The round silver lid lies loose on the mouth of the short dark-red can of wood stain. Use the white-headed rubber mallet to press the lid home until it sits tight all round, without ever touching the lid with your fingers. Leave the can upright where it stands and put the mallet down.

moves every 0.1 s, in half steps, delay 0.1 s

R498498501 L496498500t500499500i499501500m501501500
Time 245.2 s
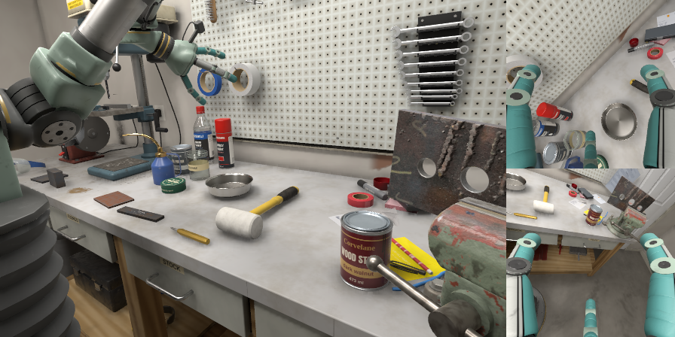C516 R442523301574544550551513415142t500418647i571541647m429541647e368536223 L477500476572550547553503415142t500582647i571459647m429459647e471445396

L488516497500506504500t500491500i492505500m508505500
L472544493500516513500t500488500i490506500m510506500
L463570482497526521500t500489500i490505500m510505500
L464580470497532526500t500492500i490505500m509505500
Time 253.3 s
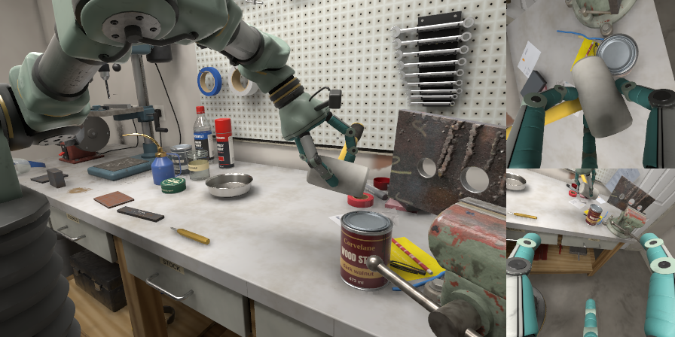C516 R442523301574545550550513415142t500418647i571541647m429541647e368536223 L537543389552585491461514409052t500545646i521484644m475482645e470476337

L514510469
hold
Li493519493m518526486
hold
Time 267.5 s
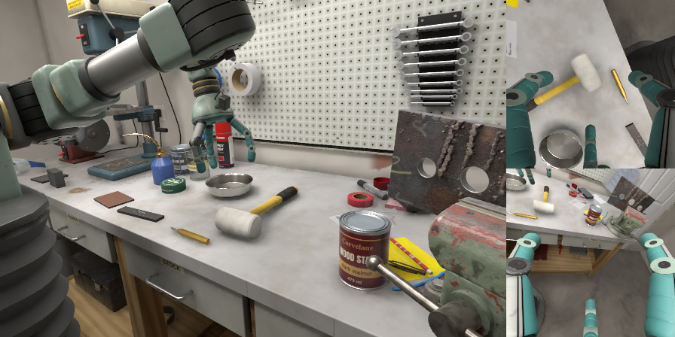C516 R442523301574544550551513415142t500418647i571541647m429541647e368536223 L481544420515597478444490418115t500566647i556467646m443467647e489480366

hold
hold
hold
hold
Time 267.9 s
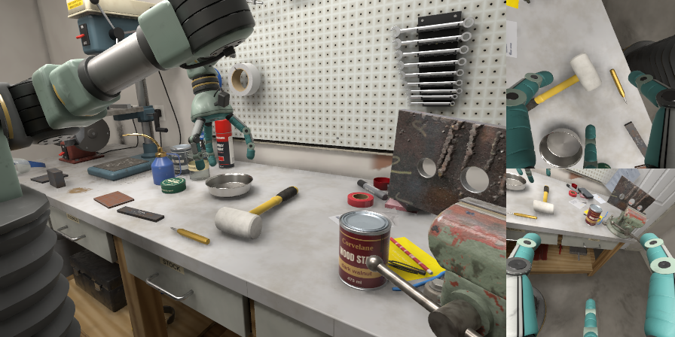C516 R442523301574545550550513415142t500418647i571541647m429541647e368536223 L481543420514597478444489418115t500566647i556467646m443467647e488479366

hold
hold
hold
hold
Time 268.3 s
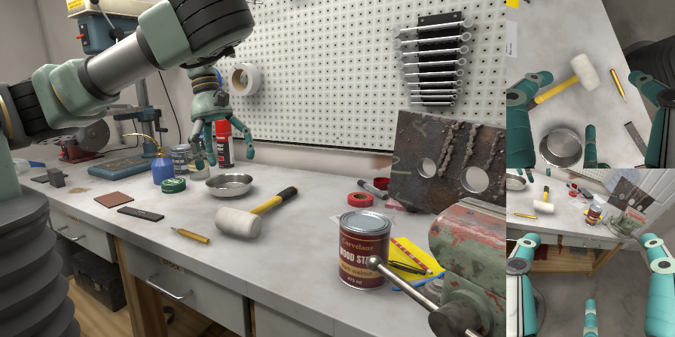C516 R442523301574545550550513415142t500418647i571541647m429541647e368536223 L481543420514597478444489418115t500566647i556467646m443467647e489479366

hold
hold
hold
hold
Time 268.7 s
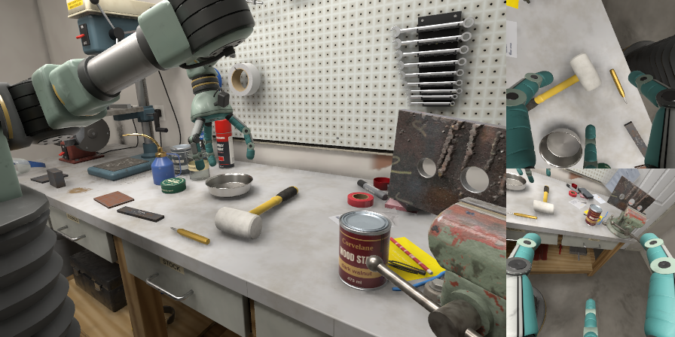C516 R442523301574545550550513415142t500418647i571541647m429541647e368536223 L481543420514597478444489418115t500566647i556467646m443467647e489479366

done
